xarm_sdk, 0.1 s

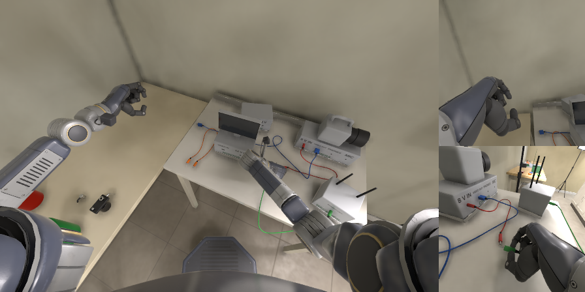R 473 -267 33, 43 -22 -87, -45 -89 0, 0, tips 18 35 106, 20 56 108, 6 45 63, -10 42 56, -22 41 51. L 558 253 373, 50 -50 -71, -82 -1 -57, 12, tips 17 -28 107, 18 -66 108, 6 -43 74, -10 -40 66, -21 -39 60. Base. Head 0 56. Camera 104 1 777, 56 0 -83, 0 -100 0
right.set_servo_cartesian([472.6, -267.3, 32.8, 180.0, -29.2, -26.9])
right.set_gripper_position(0)
right.move_thumb(17.5, 35.3, 106.0)
right.move_index(19.5, 56.2, 107.6)
right.move_middle(6.5, 44.6, 62.7)
right.move_ring(-10.5, 42.2, 56.0)
right.move_little(-22.0, 41.3, 51.0)
left.set_servo_cartesian([558.0, 253.4, 372.6, -141.0, -24.3, -108.0])
left.set_gripper_position(108)
left.move_thumb(17.1, -27.6, 106.7)
left.move_index(17.6, -66.4, 108.0)
left.move_middle(6.3, -43.1, 73.7)
left.move_ring(-9.9, -40.3, 66.0)
left.move_little(-21.4, -38.8, 59.6)
base.move(0.0, 0.0, 0.0)
head.move(0.1, 56.0)

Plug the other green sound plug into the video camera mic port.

right.set_servo_cartesian([472.8, -277.6, 43.3, 181.3, -28.8, -27.5])
right.move_thumb(18.8, 43.8, 101.6)
right.move_index(20.6, 47.2, 102.4)
right.move_middle(6.5, 44.6, 62.6)
right.move_ring(-10.7, 42.5, 55.9)
right.move_little(-21.5, 41.3, 50.9)
left.set_servo_cartesian([558.0, 253.5, 372.5, -141.1, -24.2, -108.0])
left.set_gripper_position(109)
left.move_thumb(16.7, -27.8, 106.3)
left.move_index(17.6, -66.3, 108.0)
left.move_middle(6.3, -43.1, 73.8)
left.move_ring(-9.9, -40.4, 66.2)
left.move_little(-20.6, -39.2, 59.8)
